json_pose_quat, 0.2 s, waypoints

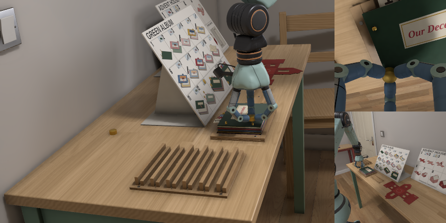R 338 382 45, 1 0 -100, -72 -69 -1, 16, tips 0 -17 132, 14 7 132, -13 7 132. Base. Camera 107 1459 503, 36 -86 -35, -93 -35 -11
{"arm": {"position": [0.338, 0.382, 0.045], "rotation": [0.003, -0.919, 0.394, -0.001], "gripper": 0.016, "thumb": [0.000, -0.017, 0.132], "index": [0.014, 0.007, 0.132], "middle": [-0.013, 0.007, 0.132]}, "base": [0.000, 0.000, 0.000]}

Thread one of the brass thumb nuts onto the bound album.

{"arm": {"position": [0.338, 0.382, 0.041], "rotation": [0.006, -0.917, 0.399, -0.001], "gripper": 0.001, "thumb": [0.000, -0.011, 0.128], "index": [0.006, 0.002, 0.126], "middle": [-0.004, 0.002, 0.125]}}
